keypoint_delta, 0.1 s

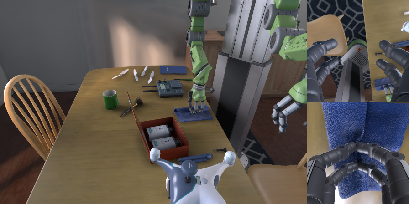R 230 650 913, -1 100 5, 26 5 -96, 0, tips 19 -9 144, 18 4 142, -18 5 142, -18 -6 142. L 415 381 460, -1 100 0, -100 -1 10, 67, tips 18 41 146, 18 -41 147, -18 -42 147, -18 42 146. Camera 672, 0 54 84, 100 0 0

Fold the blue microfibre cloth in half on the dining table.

R500501503t500521487i500473483m500473483r500528483 L500500500495500500504500499t500500500i500500500m500500500r500500500
